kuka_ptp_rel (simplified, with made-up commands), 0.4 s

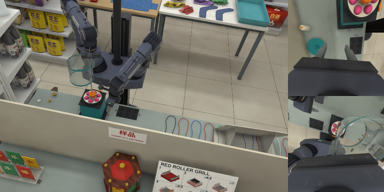R joints -54 13 -17 92 -12 88 19, 348 -61 469, 0 -1 -100, 35 -94 0, 3. L joints -8 35 10 98 -17 53 -72, 457 75 252, -4 -20 -98, -98 18 1, 60. Torso joints 581. Base. Camera 1426 352 1457, -68 -5 -74, -16 98 8

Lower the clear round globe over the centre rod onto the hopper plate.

R: PTP_REL {A1 -4.11, A2 1.79, A3 2.18, A4 2.82, A5 1.56, A6 -2.97, A7 12.30}
R: GRIP(0.2)
L: PTP_REL {A1 0.00, A2 0.04, A3 0.00, A4 -0.06, A5 0.00, A6 0.03, A7 0.00}
